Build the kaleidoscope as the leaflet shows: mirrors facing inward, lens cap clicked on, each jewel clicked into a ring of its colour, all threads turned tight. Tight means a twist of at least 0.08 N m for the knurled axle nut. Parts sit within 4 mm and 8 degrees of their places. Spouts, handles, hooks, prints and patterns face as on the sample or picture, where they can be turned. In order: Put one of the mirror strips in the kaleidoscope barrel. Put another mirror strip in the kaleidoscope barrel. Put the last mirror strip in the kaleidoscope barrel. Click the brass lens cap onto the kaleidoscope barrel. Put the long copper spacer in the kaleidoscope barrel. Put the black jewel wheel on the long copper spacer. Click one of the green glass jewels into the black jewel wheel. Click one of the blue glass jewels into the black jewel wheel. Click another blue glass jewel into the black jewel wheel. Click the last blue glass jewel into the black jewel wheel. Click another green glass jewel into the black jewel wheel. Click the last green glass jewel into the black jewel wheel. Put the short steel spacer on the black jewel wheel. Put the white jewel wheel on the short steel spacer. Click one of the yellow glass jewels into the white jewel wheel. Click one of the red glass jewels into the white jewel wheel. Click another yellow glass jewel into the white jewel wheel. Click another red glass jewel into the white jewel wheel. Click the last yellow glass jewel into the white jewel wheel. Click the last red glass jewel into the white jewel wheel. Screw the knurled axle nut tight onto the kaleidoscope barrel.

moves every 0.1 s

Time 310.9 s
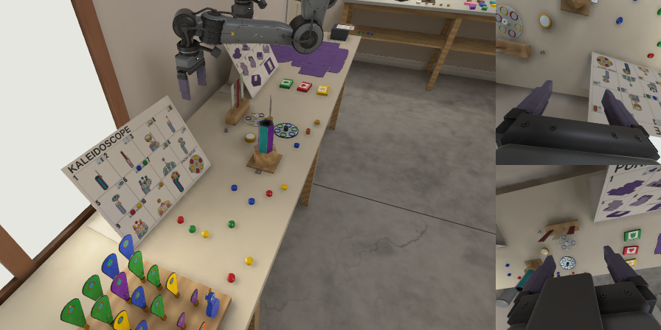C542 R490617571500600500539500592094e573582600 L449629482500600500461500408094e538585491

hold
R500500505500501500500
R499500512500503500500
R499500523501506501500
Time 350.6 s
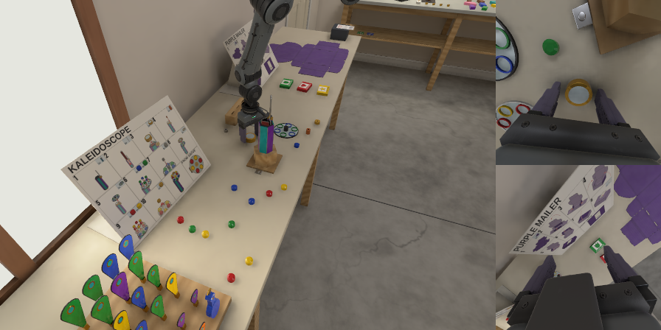C542 R515608633489598515584501555094e606583620 L496696505500600500420500440066e510558477

L500500500500500500460
hold
hold
L500500500500500500460
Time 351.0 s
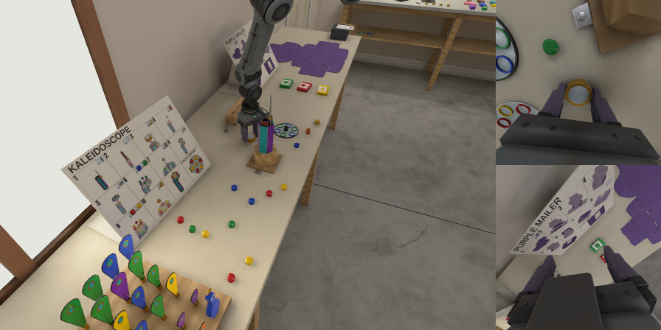C542 R515608633489598515584501555094e606583620 L496696505500600500420500440047e510558477

L500500500500500500490
L500500500500500500490
L500498500500500500490
L499491500
L497481498500501500500
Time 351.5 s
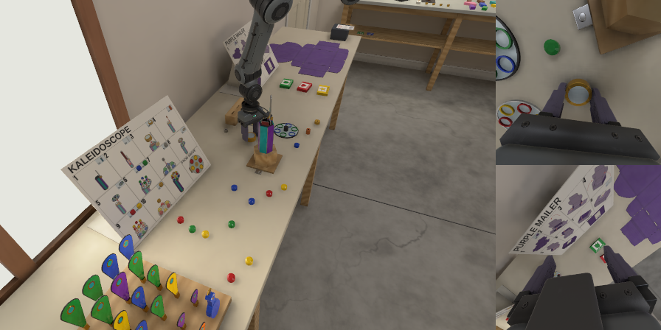C542 R515608633489598515584501555094e606583620 L496695505500600500420500440047e509557476

L493469493500504500500
L489459489500507500500e481466474
L484455484500509500500e484464469
L481455481500511499500e491466466
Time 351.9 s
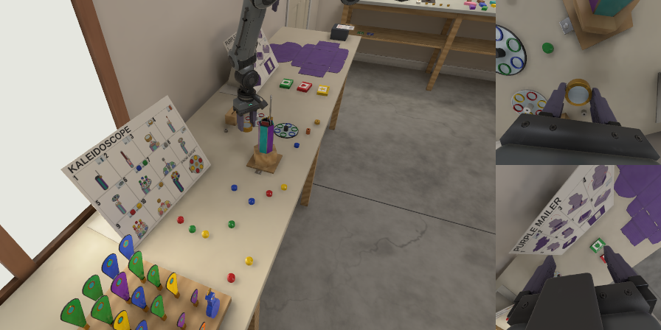C542 R515608633489598515584501555094e606583620 L492680502499600500416499446047e502543464

L479455479500513499500e494466469
L478455480500513500500e495464473
L479455480500513500500e499469473
L481456479500513500500e505472470
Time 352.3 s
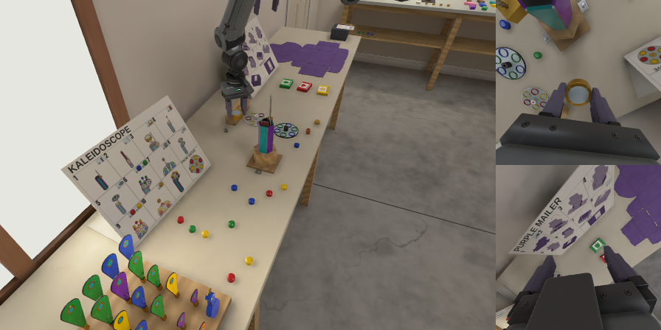C542 R514608633489598515584501555094e606583620 L482658492500600500406500465047e501528450

L487456477500514500500
L497459476500515499500
L518472476500515499500
L538487477500515500500
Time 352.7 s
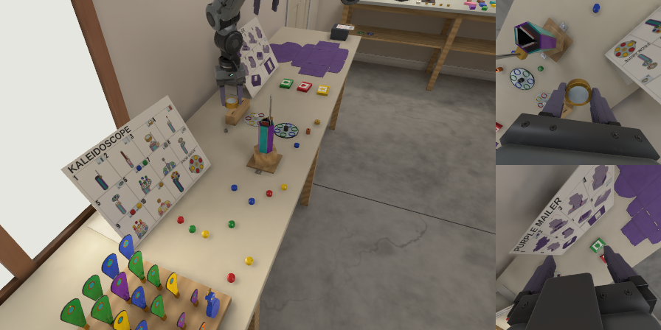C542 R514608633489598515584501555094e606582620 L479641483500600500401500484047e506517436

L550496479500514500500
L550500481500513500500
L547504483500512500500
L542509485500510500500e521503482
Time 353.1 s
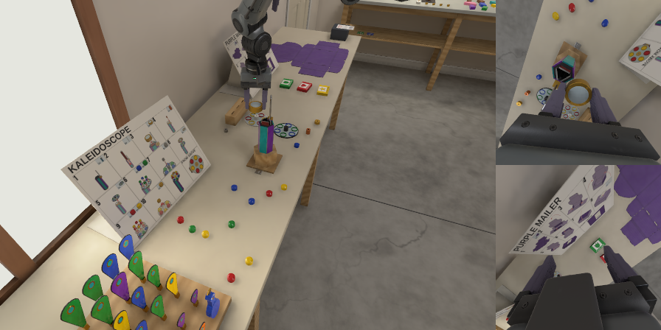C542 R515608633489598515584501555094e606582620 L503640473500600500400500508047e517515424

L526514490500506500500e513508491
L511517495500503500500e502510501
L502512499e498508504
L500506500e498504503
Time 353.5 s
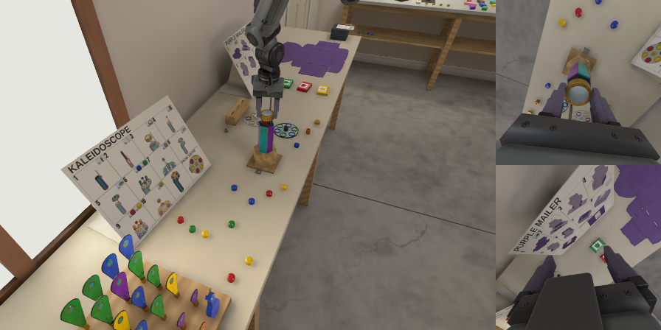C542 R514608633489598515584501555094e606583620 L510646470500600500401500514047e519518422

hold
hold
L500500500
hold
L500501500
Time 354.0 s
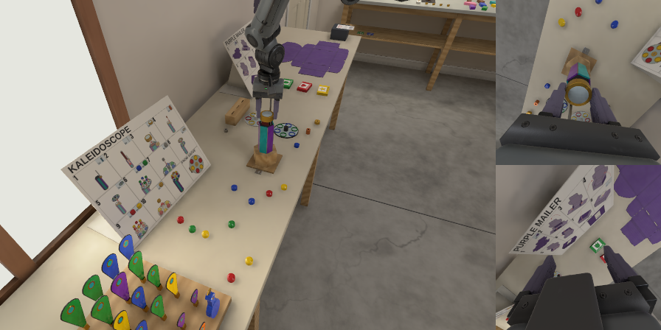C542 R515608633489598515584501555094e606582620 L510647470500600500401500514047e519518423

L500506500
L500510500
L500511500
L500509500
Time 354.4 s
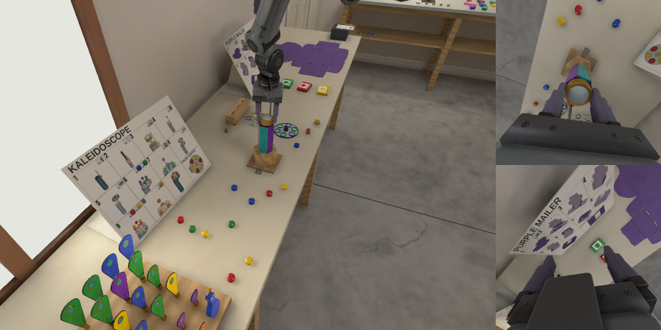C542 R515608633489598515584501555094e606582620 L510651470500600500401500514047e518520424

L500508500
L501506500
L502508500
L502510500
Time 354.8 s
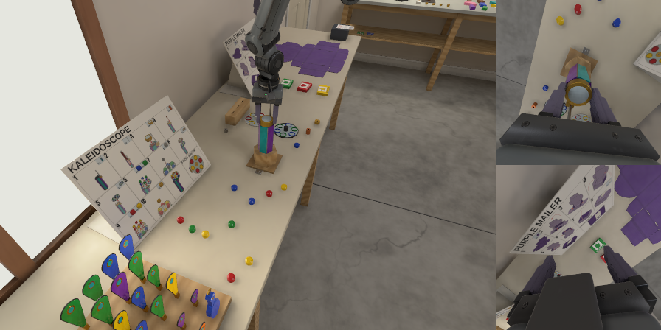C542 R514608633489598515584501555094e606582620 L510652470500600500401500514047e517521425

L502510500
hold
hold
L502504500
L502501500500500500512
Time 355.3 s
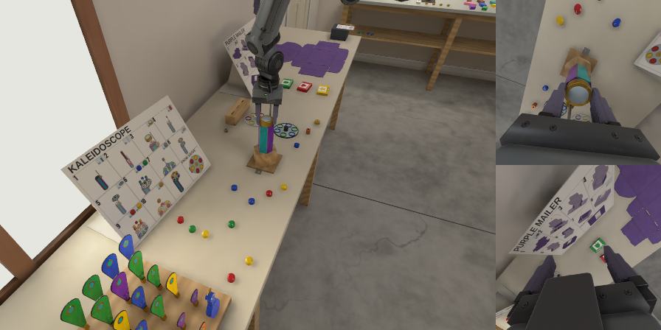C542 R514608633489598515584501555094e606583620 L510652470499600500401499514047e518521425

L502500500
L501500500
hold
hold
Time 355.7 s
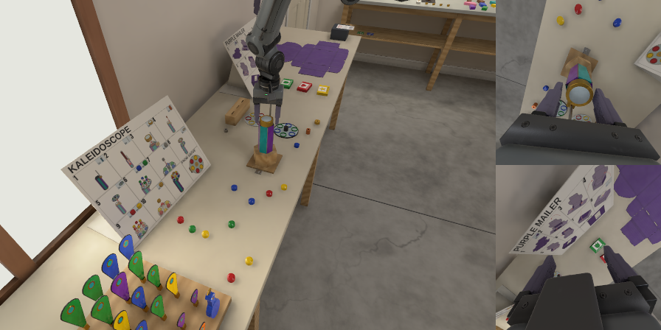C542 R515608633489598515584501555094e606583620 L510652470500600500401500515059e518521425

hold
L500498501
L500492503
L501485509500500500476
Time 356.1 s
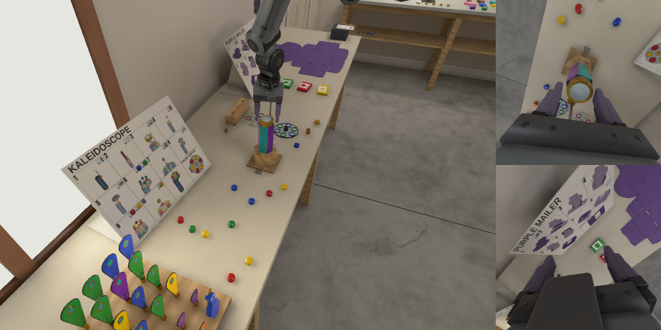C542 R515608633489598515584501555094e606582620 L510649471500600500401500514059e518520424

L505483524501502499500
L509486540502504499500
L514492548503504499500e482509520
L520500547504505499500e481513524
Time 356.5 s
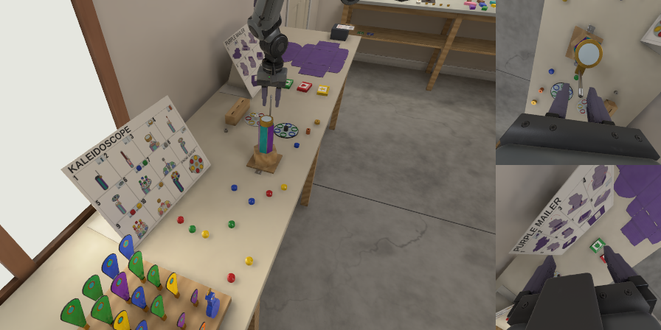C542 R514608633489598515584501555094e606582620 L515644488501600504402500520035e514522429

L527515538504505499500
L532529528503505499500
L534536522503504500500
L535538519503504500500
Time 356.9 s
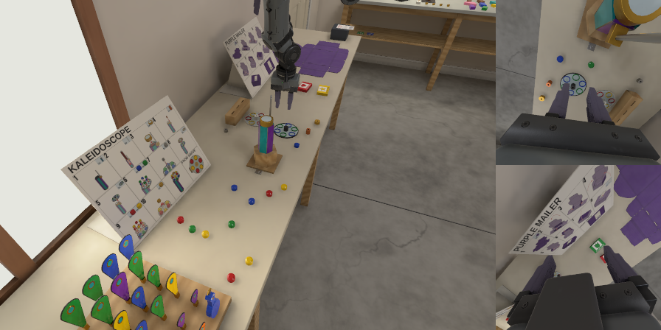C542 R514608633489598515584501555094e606583620 L530657500502600509404500527035e509533440

L535538516503504499500e502532524
L534538516503504499500e504532525
L533538517504505499500e508533525
L534538517504505499500e513534523
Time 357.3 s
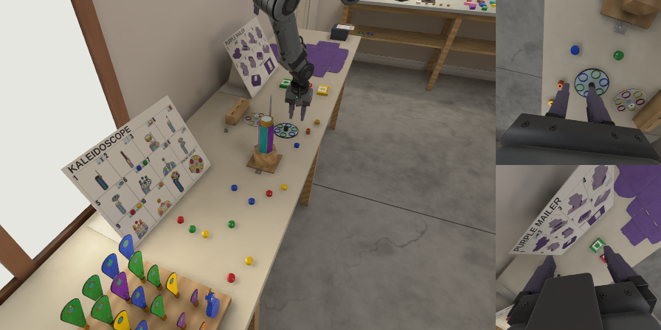C542 R515608633489598515584501555094e606583620 L545675508505599513406500534035e512548451

L533536516503504499500e521535517
L531533515502503499500e522532516
L524526511502503499500
L515517508
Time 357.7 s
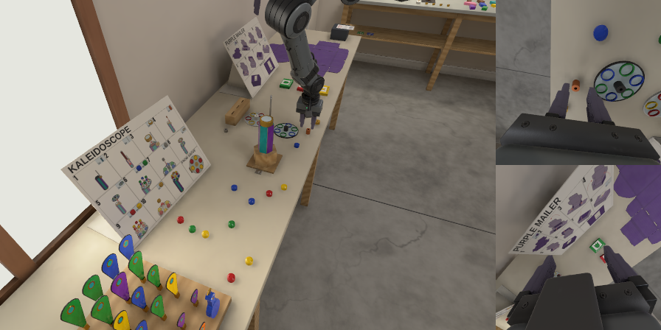C542 R515608633489598515584501555094e606583620 L557688514507598516408500538035e520562459

L506508503501501500500
hold
hold
hold
L501506503
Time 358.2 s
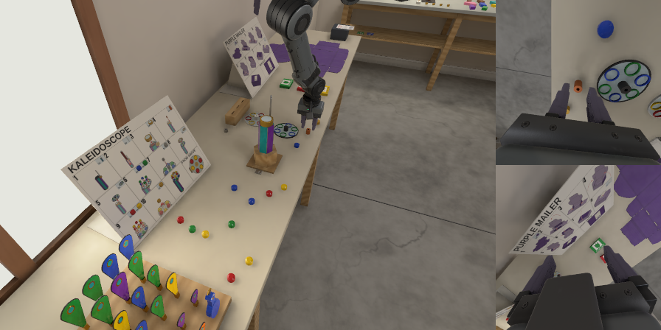C542 R514608633489598515584501555094e606583620 L558689514507598517408500539035e521563460

L502512505
L502513505
L501510503
L500505501
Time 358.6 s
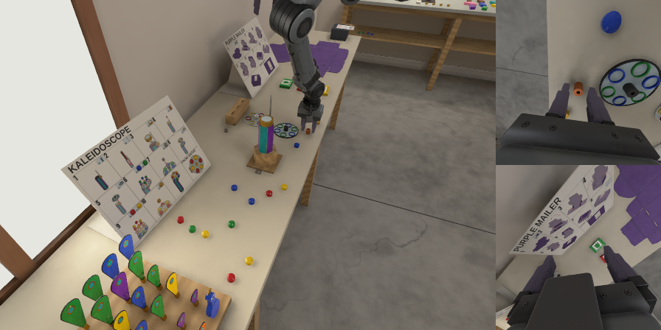C542 R515608633489598515584501555094e606583620 L559694516507598517408500539035e524567463

hold
L500500500
L500500500500500500466
hold
hold
